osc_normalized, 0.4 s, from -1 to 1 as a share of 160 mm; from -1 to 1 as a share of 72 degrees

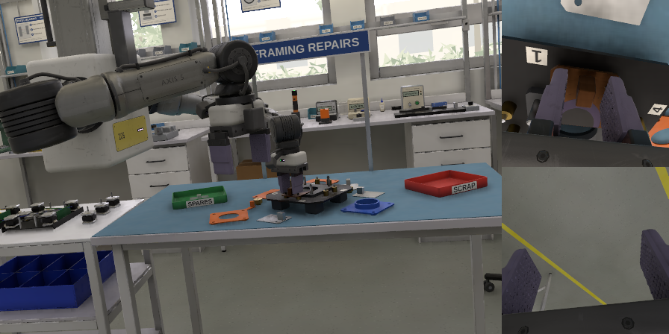R 470 -400 257, 0 0 -100, 47 88 0, 94. L 473 163 72, 0 0 -100, -85 52 0, 33. Base. Camera 677 -1312 412, -21 96 -18, 98 19 -12

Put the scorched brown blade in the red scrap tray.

[0.000, 0.000, 0.000, 0.000, 0.000, 0.000, -1.00, 0.001, 0.003, 0.000, 0.000, 0.000, 0.000, 0.99, 0.000, 0.000, 0.000]
